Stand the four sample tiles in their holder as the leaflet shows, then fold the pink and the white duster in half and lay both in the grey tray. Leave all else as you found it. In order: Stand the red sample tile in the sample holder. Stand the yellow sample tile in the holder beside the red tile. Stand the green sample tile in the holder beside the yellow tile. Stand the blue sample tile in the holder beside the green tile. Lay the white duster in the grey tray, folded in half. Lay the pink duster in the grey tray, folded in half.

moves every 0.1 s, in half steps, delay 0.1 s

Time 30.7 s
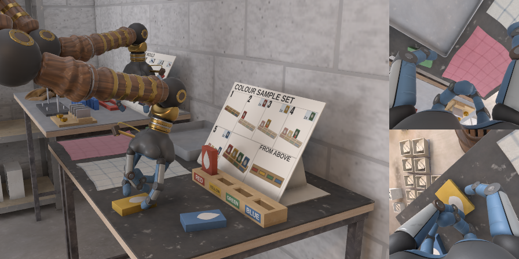C515 R459615509467592478576539552000t500520647i549499679m500477610r451500679e408519457 L443588669500600500529500404094t500639661i567500679m500526613r433500679e379523587

R498506500
R498502502
hold
hold
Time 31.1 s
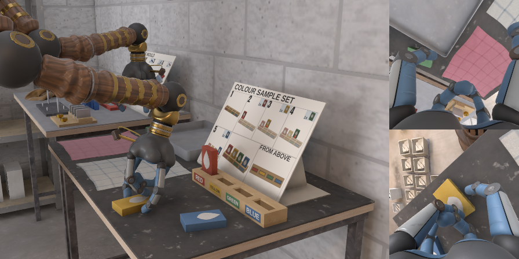C515 R459617509468592478576539552000t500520648i549499679m500477610r451500679e408520458 L443588669500600500529500404094t500639661i567500679m500526613r433500679e379523587

Rt500511485
Ri494501501r506500501
hold
Rt500510487i495500501r505500501
Ri493500500r506500501
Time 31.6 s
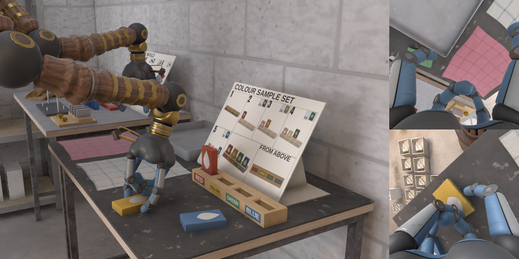C515 R459617509468592478576539552000t500520647i545500680m500477610r455500680e408520458 L443588669500600500529500404094t500639661i567500679m500526613r433500679e379523587

Ri493500500
Ri492500499r506501501
Ri492500499r506501501
Ri491500498r507502500
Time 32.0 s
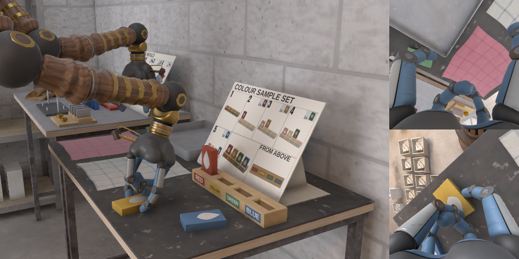C515 R459617509468592478576539552000t500520648i538500680m500477610r458499682e408520458 L443588669500600500529500404094t500639661i567500679m500526613r433500679e379523587

Rt500511485i491500498
Rt500511484i490499497
Rt500511485i489499496
Rt500510487i488499495
Rt500510487
R496502500t500510487i488499495
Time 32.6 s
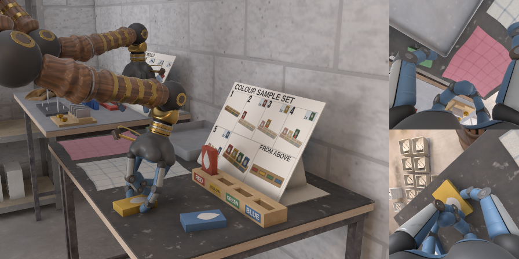C515 R459616509468592477576539552000t500520647i534500680m500477610r459499683e408520458 L443588669500600500529500404094t500639661i567500679m500526613r433500679e379523587

hold
Ri488498495
R496498500
R496492500504500500500t500511485
R500478500506500494500t500511484i489499495
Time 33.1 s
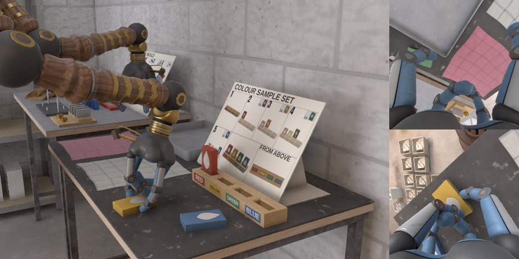C515 R459616509468592477576539552000t500520649i533499679m500477610r458500683e408520458 L443588669500600500529500404094t500639661i567500679m500526613r433500679e379523587

R508464502509500486500t500511485i490500495e486488471
R520456507515502475500t500510487i491501496e476488457
R533452512520502465500t500510487i492502497
R545454518526502455500i494503498
